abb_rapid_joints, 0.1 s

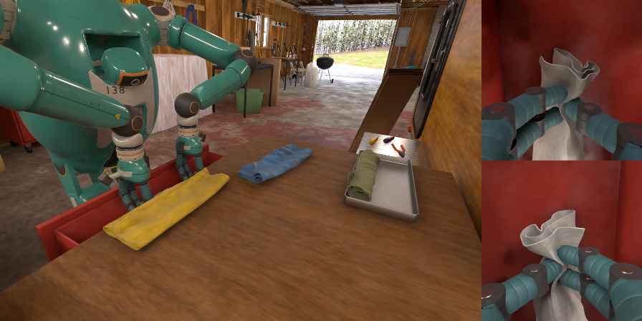R joints 79 47 -104 120 62 -62 -84, 295 -130 739, -2 0 -100, -100 -4 2, 0, tips 0 -8 144, 12 4 146, -12 4 145. L joints 72 39 -94 117 -121 72 102, 290 76 738, 0 0 -100, 100 5 0, 0, tips 0 10 145, 12 -3 146, -12 -5 147. Torso joints 480. Base. Camera 810 -473 1138, -47 78 -41, 85 53 3
T_ROB_R: MoveAbsJ [79.5,47.1,-104.5,120.1,61.8,-61.7,-84.2], vmax, fine, tool0;
T_ROB_R: g_MoveTo 0.0;
T_ROB_R: Set_thumb [0.0,-8.5,143.8];
T_ROB_R: Set_index [11.5,4.3,146.2];
T_ROB_R: Set_middle [-11.5,4.5,144.8];
T_ROB_L: MoveAbsJ [71.8,39.0,-93.6,117.0,-120.7,72.4,101.7], vmax, fine, tool0;
T_ROB_L: g_MoveTo 0.0;
T_ROB_L: Set_thumb [0.0,9.8,145.2];
T_ROB_L: Set_index [11.5,-3.1,145.6];
T_ROB_L: Set_middle [-11.5,-4.6,146.7];
Set_torso [480.4];
Set_base [0.0,0.0,0.0];

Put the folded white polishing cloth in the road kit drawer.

T_ROB_R: MoveAbsJ [78.6,46.5,-104.8,119.1,60.8,-61.2,-84.2], vmax, fine, tool0;
T_ROB_R: g_MoveTo 0.3;
T_ROB_R: Set_thumb [0.0,14.8,129.7];
T_ROB_R: Set_index [11.5,-16.7,134.2];
T_ROB_R: Set_middle [-11.5,-13.9,135.2];
T_ROB_L: MoveAbsJ [71.0,38.7,-94.0,116.0,-121.5,71.8,101.4], vmax, fine, tool0;
T_ROB_L: Set_thumb [0.0,-18.9,127.4];
T_ROB_L: Set_index [11.5,17.3,133.7];
T_ROB_L: Set_middle [-11.5,18.6,133.6];
